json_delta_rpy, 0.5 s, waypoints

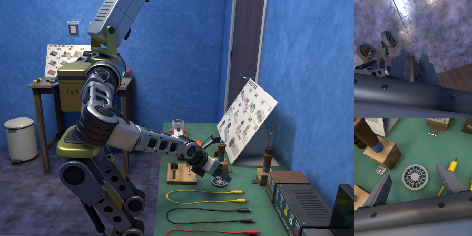R 450 -307 46, 62 40 -67, 55 -84 0, 84. L -118 534 113, 0 0 -100, 65 76 0, 27. Base. Camera 217 -1203 570, 9 94 -33, 100 -9 2

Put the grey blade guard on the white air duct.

{"right": {"position": {"x": 6.8, "y": 4.7, "z": -17.6}, "rotation": {"roll": 0.0, "pitch": 0.1, "yaw": -0.1}, "grip": 0.64}, "base": {"forward": -0.1, "left": 0.0, "turn_left": 0.0}}
